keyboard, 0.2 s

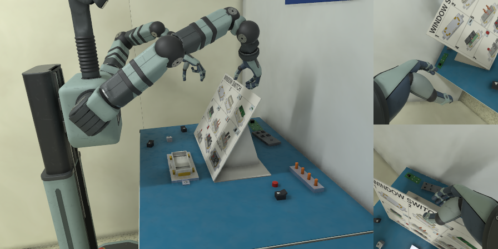R 185 241 1072, -48 74 48, 87 49 11, 37, tips 13 15 104, 18 64 105, 3 64 105, -10 64 102. L 13 289 1378, -1 100 1, -98 -1 21, 68, tips 13 1 105, 20 -80 106, 6 -79 105, -8 -34 55. Base. Camera 517, -2 35 94, 100 6 0

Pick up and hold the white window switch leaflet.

R> a9 f16 s2
